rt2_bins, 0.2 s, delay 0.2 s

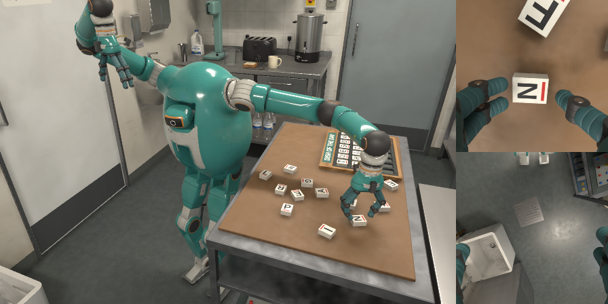R 370 -40 387, 0 0 -100, 0 100 0, 126, tips 0 -75 146, 12 74 147, -12 74 147. L 132 764 50, 1 -1 -100, -64 77 -2, 49, tips 0 33 145, 12 -32 146, -12 -32 146. Base. Camera 979 947 679, -68 -56 -47, -62 78 -2

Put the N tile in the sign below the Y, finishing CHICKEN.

0 128 128 128 128 128 128 0 128 128 128 128 128 128 128 128 128 128 128 126 128 128 128 177 128 129 129 128 126 129 128 126 129 128 128 128
